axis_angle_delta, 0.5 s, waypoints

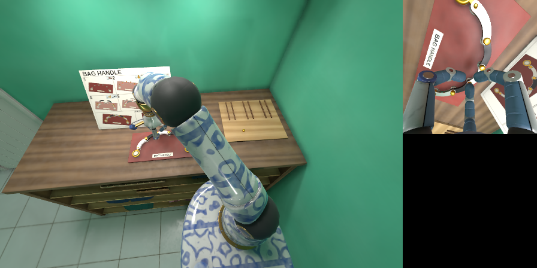R 480 309 66, 0 1 -100, 100 0 0, 17, tips 0 -17 133, 14 8 132, -14 8 132. Base. Head -6 56. Camera 11 144 711, 56 -6 -82, -10 -99 0

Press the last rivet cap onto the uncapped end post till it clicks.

position: 0.3 -19.6 0.1; rotation: -0.77 0.61 -0.20 0.4; gripper: 1.7; thumb: 0.0 0.0 0.0; index: 0.0 0.0 0.0; middle: 0.0 0.0 0.0
base: 0.0 0.0 0.0
